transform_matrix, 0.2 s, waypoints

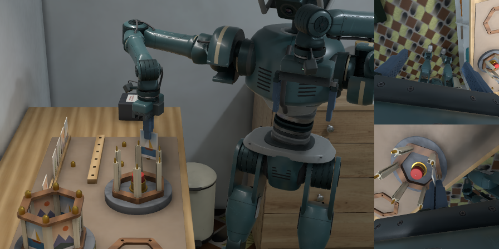R 288 -371 193, 0 0 -100, -100 9 0, 1. L 486 113 439, 0 0 -100, 0 -100 0, 110. Base. Camera 1663 298 934, -84 -33 -42, -38 93 2
right matrix: -0.085 -0.996 -0.003 0.288 -0.996 0.085 0.000 -0.371 0.000 0.003 -1.000 0.193; gripper: 0.001
left matrix: 1.000 0.001 0.001 0.486 0.001 -1.000 -0.001 0.113 0.001 0.001 -1.000 0.439; gripper: 0.110
base: 0.000 0.000 0.000

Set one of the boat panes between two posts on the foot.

right matrix: -0.085 -0.996 0.004 0.288 -0.996 0.085 -0.005 -0.371 0.005 -0.004 -1.000 0.156; gripper: 0.000
left matrix: 1.000 0.001 0.001 0.486 0.001 -1.000 0.000 0.113 0.001 0.000 -1.000 0.439
base: 0.000 0.000 0.001
